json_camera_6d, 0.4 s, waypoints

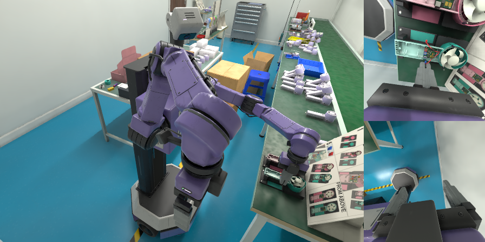R 26 170 398, -5 79 61, -50 51 -70, 94. L 424 248 785, -10 86 50, 90 29 -32, 2. Base. Camera 720, 5 -79 -61
{"right": {"position": [0.026, 0.170, 0.398], "rotation": [0.866, 0.340, -0.367, -0.498, 0.514, -0.699], "gripper": 0.094}, "left": {"position": [0.424, 0.248, 0.785], "rotation": [0.424, -0.421, 0.802, 0.900, 0.294, -0.321], "gripper": 0.002}, "base": [0.000, 0.000, 0.000]}

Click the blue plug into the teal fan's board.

{"right": {"position": [0.028, 0.169, 0.399], "rotation": [0.866, 0.339, -0.367, -0.498, 0.513, -0.699], "gripper": 0.094}, "left": {"position": [0.426, 0.240, 0.797], "rotation": [0.423, -0.421, 0.802, 0.900, 0.296, -0.319], "gripper": 0.000}, "base": [0.000, 0.000, 0.000]}
